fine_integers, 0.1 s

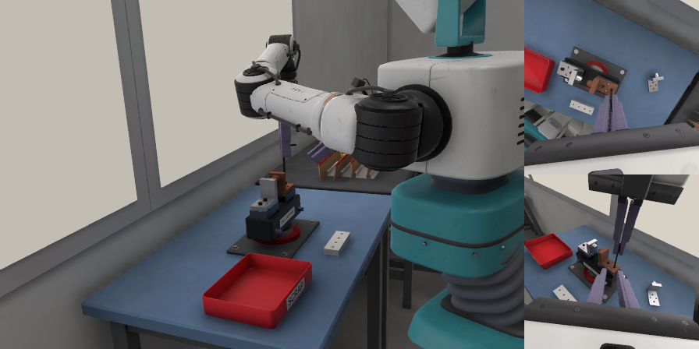R 487 -87 1049, 42 71 -57, 86 -51 0, 24. L 536 -27 1066, 1 0 -100, 84 -55 0, 4. Base. Camera -344 812 1355, 73 -63 -27, -66 -75 -6
48749,-8704,104920,-21210,-12080,-11041,2447,53566,-2651,106643,27615,14969,103,424,0,0,0

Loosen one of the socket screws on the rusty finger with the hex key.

48745,-8712,104913,-21214,-12081,-11039,2447,53376,-2526,106643,30500,7441,97,38,-5,1,1
